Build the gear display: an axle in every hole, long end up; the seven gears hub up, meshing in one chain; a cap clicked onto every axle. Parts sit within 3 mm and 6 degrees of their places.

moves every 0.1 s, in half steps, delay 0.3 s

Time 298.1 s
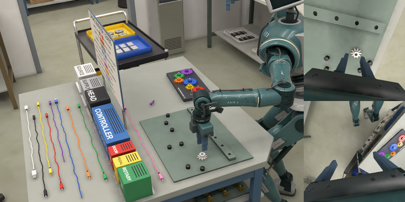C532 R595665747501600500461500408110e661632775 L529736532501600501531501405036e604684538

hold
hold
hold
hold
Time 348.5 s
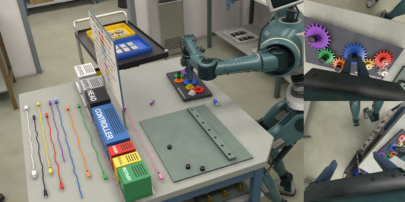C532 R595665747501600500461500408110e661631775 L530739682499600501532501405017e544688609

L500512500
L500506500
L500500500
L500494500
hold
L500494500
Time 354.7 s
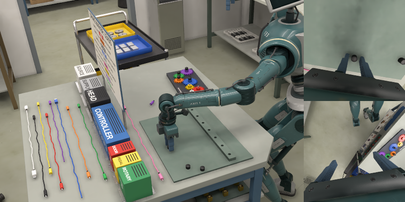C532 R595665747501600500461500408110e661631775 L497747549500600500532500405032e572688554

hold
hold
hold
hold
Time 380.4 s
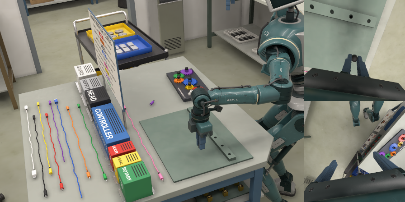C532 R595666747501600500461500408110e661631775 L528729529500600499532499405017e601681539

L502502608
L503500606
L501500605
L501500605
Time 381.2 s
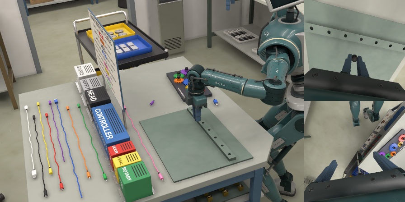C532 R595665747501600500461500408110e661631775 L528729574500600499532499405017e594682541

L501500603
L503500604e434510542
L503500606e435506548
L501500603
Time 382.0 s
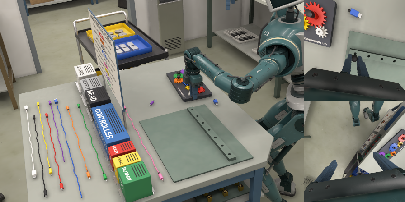C532 R595665747501600500461500408110e661630775 L529729620500600499532499405017e568687558

L501510579
L501516556e474500545
L501520537e485500529
L499516520
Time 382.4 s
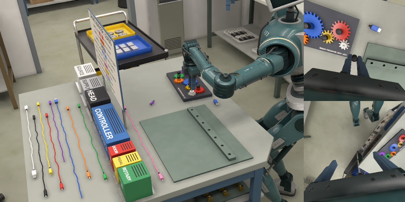C532 R595665747501600500461500408110e661630775 L529729642500600499532500405017e555690574

L500514508
hold
hold
hold
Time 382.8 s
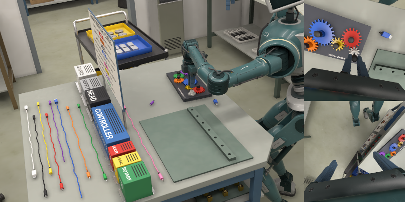C532 R595665747501600500461500408110e661631774 L529733651500600500532500405017e551691581

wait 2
L500506500
L500512500
L502516499
L500516498
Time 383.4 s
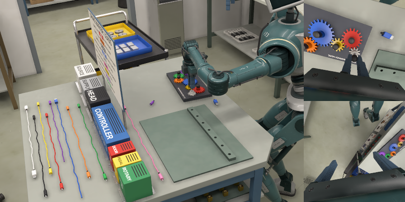C532 R595665747501600500461500408110e661631774 L529734651500600500532500405017e551691581

L500516500
L500514500
L500508500
L500504500
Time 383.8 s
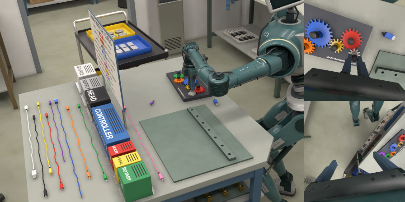C532 R595665747501600500461500408110e661631774 L529737651500600500532500405017e551692580

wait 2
L500508500
L500514500
L500520500
L500524500
hold
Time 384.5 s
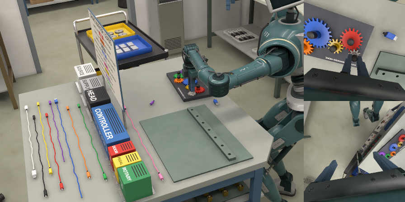C532 R595665747501600500461500408110e661631774 L529738651499600500532500405017e552693580

L500522500
hold
hold
L500512500
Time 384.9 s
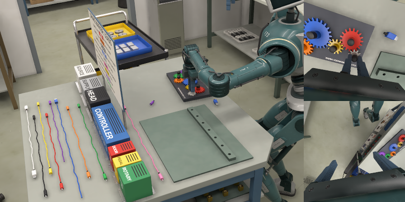C532 R595665747501600500461500408110e661631774 L529739651499600500532501405017e552693580

L500506500
L500500500
L500494500
L500492500
hold
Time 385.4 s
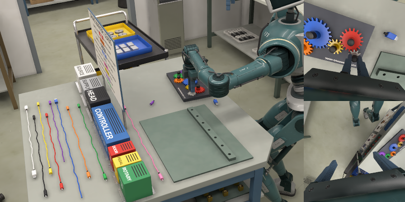C532 R595666747501600500461500408110e661631774 L529739651499600500532500405017e552693580

hold
L500500500
hold
hold
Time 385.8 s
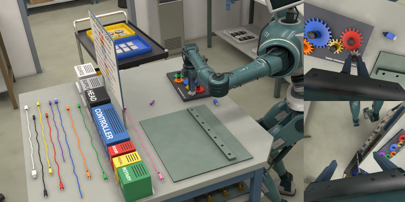C532 R595665747501600500461500408110e661631774 L529738651500600500532500405017e551693580

L500504500
L500508500500500500510
hold
L500502500
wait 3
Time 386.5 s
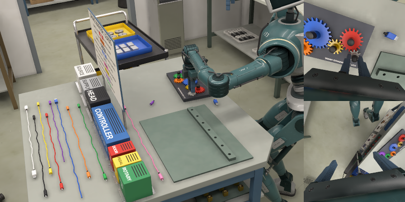C532 R595665747501600500461500408110e661631774 L529739651500600500532500405026e552693580

L500486500
L500468500500500500533
L500452500
L502442500
L502430500
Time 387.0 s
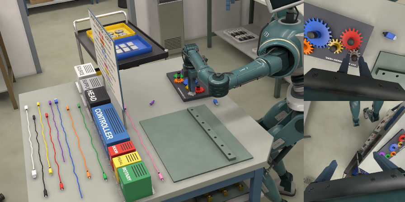C532 R595665747501600500461500408110e661631774 L529737651500600500532500405027e551693580

L504422499e494456507
L508416500e499440504
L514420501e501436502
L526440502e504446501
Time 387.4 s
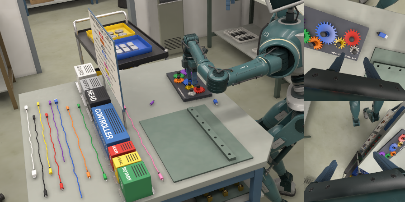C532 R595665747501600500461500408110e661631774 L530726651500600500532500405057e551689582

L538460503e507456496
L538482503e507472496
L529494501e502494499
L515500499
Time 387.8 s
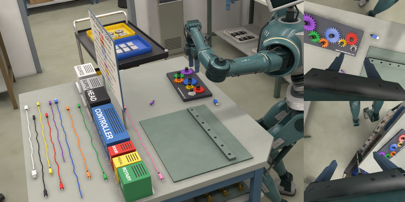C532 R595665747501600500461500408110e661630775 L534708651500600500532500405060e551676582

L504502499
hold
hold
hold
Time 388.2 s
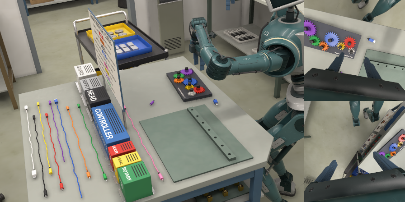C532 R595665747501600500461500408110e661630775 L539707652500600500532500405060e552673581

hold
hold
hold
hold
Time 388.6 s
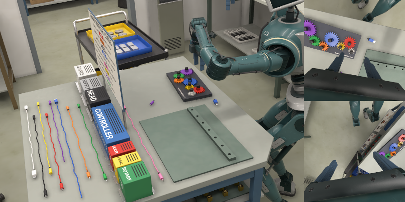C532 R595665747501600500461500408110e661630775 L539707652500600500532500405060e552673581

hold
hold
hold
hold
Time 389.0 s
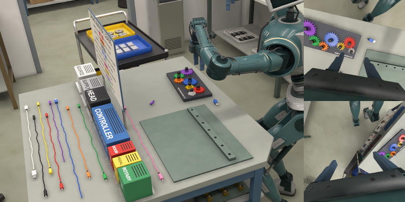C532 R595665747501600500461500408110e661630775 L539707652500600500532500405060e552673581

done
